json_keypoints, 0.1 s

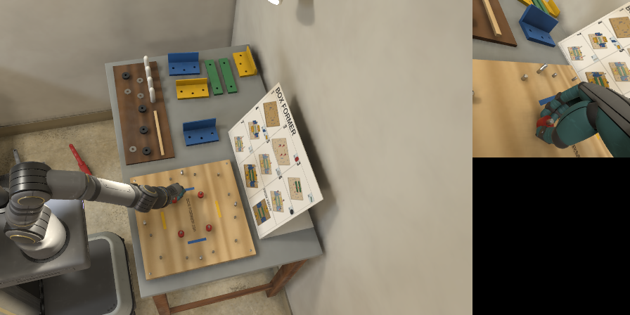R 470 37 34, 0 0 -100, 89 45 0, 12, tips 13 27 104, 20 51 105, 5 53 105. Base. Camera 406 -526 1375, 20 44 -88, 96 -26 9
{"arm": {"points": [470.2, 37.2, 154.0, 456.2, 30.1, 33.9, 484.5, 44.6, 34.0], "thumb": [12.9, 27.4, 104.1], "index": [20.4, 51.0, 105.0], "middle": [5.5, 52.5, 104.7]}, "base": [0.0, 0.0, 0.000]}

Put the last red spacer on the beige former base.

{"arm": {"points": [470.8, 38.0, 149.7, 462.2, 33.6, 29.7, 480.0, 42.7, 29.8], "thumb": [12.9, 38.4, 101.0], "index": [19.5, 47.0, 104.0], "middle": [4.6, 45.5, 102.6]}, "base": [0.1, -0.2, -0.001]}
